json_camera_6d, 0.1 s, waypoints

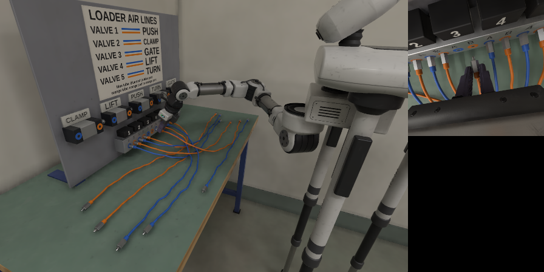R -203 -33 1009, -47 69 55, 39 -39 83, 14. Base. Camera 503, 2 -90 -44
{"arm": {"position": [-0.203, -0.033, 1.009], "rotation": [-0.791, -0.605, 0.087, 0.391, -0.392, 0.833], "gripper": 0.014}, "base": [0.000, 0.000, 0.000]}

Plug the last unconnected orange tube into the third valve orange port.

{"arm": {"position": [-0.212, -0.023, 1.019], "rotation": [-0.791, -0.606, 0.083, 0.388, -0.393, 0.834], "gripper": 0.000}, "base": [0.000, 0.000, 0.000]}
